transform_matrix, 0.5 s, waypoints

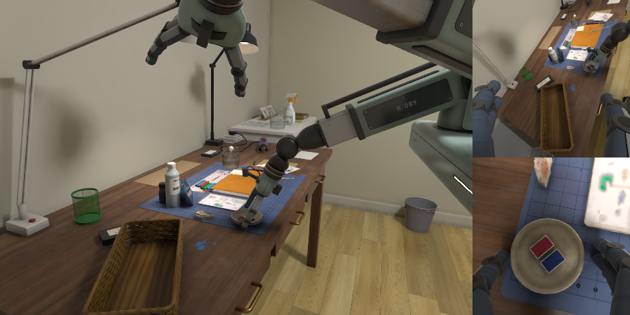R 594 -130 24, 44 5 -89, 12 -99 0, 113, tips 0 -65 146, 12 64 147, -12 64 147. L 588 251 453, 47 -65 -60, -88 -28 -38, 126, tips 0 75 145, 12 -74 147, -12 -74 147. Camera 377 754 462, 27 -92 -27, -96 -28 1
right matrix: 0.889 0.118 0.443 0.594 0.105 -0.993 0.054 -0.130 0.446 -0.001 -0.895 0.024; gripper: 0.113; thumb: 0.000 -0.065 0.146; index: 0.012 0.064 0.147; middle: -0.012 0.064 0.147
left matrix: -0.080 -0.880 0.469 0.588 -0.709 -0.280 -0.647 0.251 0.700 -0.385 -0.601 0.453; gripper: 0.126; thumb: 0.000 0.075 0.145; index: 0.012 -0.074 0.147; middle: -0.012 -0.074 0.147

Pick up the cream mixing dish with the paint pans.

right matrix: 0.889 0.118 0.443 0.594 0.105 -0.993 0.054 -0.130 0.446 -0.001 -0.895 0.023; thumb: 0.000 -0.066 0.146; index: 0.012 0.065 0.147; middle: -0.012 0.065 0.147
left matrix: -0.080 -0.880 0.469 0.588 -0.709 -0.280 -0.647 0.251 0.700 -0.385 -0.602 0.453
